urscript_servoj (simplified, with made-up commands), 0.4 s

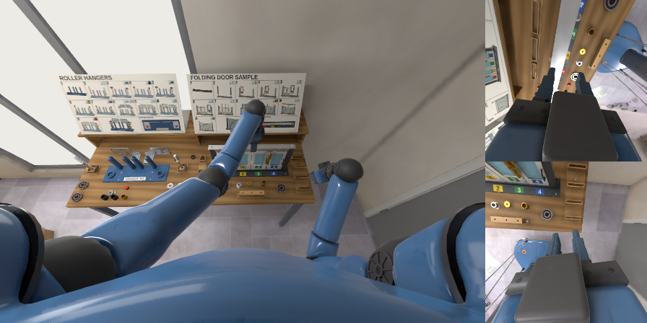R joints 20 -4 129 8 -104 -32, 441 -316 292, 39 0 -92, 25 -96 10, 26. L joints -27 43 60 0 -102 -58, 614 -49 280, 1 0 -100, -100 -9 -1, 42. Torso joints 845. Base. Head 0 58. Camera 100 0 956, 53 0 -85, 0 -100 0
right: servoj([0.3527, -0.0712, 2.2582, 0.1417, -1.8082, -0.5665])
right: rq_move(185)
left: servoj([-0.4625, 0.7529, 1.0401, -0.0068, -1.7833, -1.0175])
left: rq_move(140)
set_torso([0.845])
set_base([0.000, 0.000, 0.0000])
set_head([-0.0006, 1.0120])

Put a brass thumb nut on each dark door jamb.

right: servoj([0.3506, -0.0710, 2.2586, 0.1403, -1.8083, -0.5651])
left: servoj([-0.4407, 0.6131, 1.2669, -0.0098, -1.8784, -0.7974])
set_base([0.000, 0.000, 0.0001])
